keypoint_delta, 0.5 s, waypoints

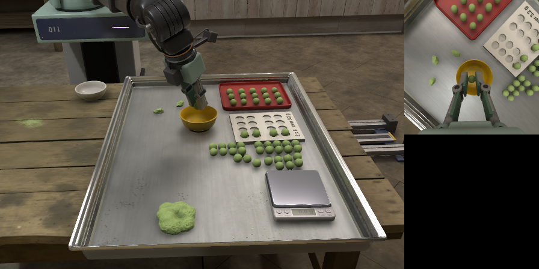R -18 424 825, 23 93 27, 75 0 -66, 16. Camera 494, -1 53 85, 100 2 0

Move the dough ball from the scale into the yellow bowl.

R499528500504499497496499503
